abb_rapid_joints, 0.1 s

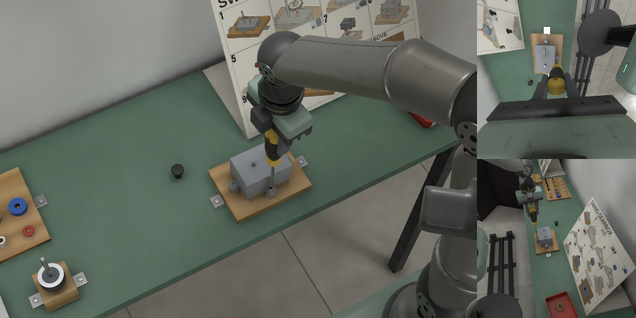R joints 3 5 18 123 -3 51 -81, 408 88 214, 2 -1 -100, -99 -12 -1, 31. Torso joints 506. Camera -165 480 1331, 44 -25 -86, -47 -88 1
MoveAbsJ [3.0,5.2,17.6,123.4,-2.8,50.9,-80.7], vmax, fine, tool0;
g_MoveTo 31.2;
Set_torso [505.7];

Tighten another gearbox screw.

MoveAbsJ [0.7,5.7,15.5,123.5,-3.1,50.7,-51.8], vmax, fine, tool0;
g_MoveTo 25.1;
